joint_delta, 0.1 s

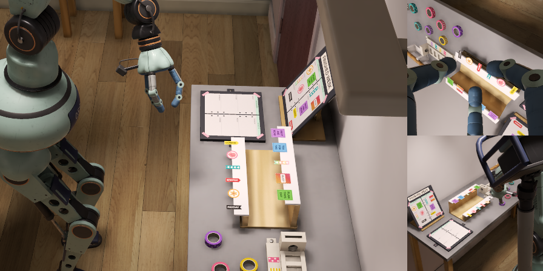R joints 18 -2 133 -58 27 -45, 356 -229 263, 26 -53 -81, 29 84 -46, 38, tips 0 -33 147, 21 12 147, -21 12 147. Torso joints 283. Base. Camera 421 -1556 1467, 2 71 -70, 100 0 4

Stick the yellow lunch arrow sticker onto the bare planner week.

R525507501565428581489t500512500i497498500m503498500
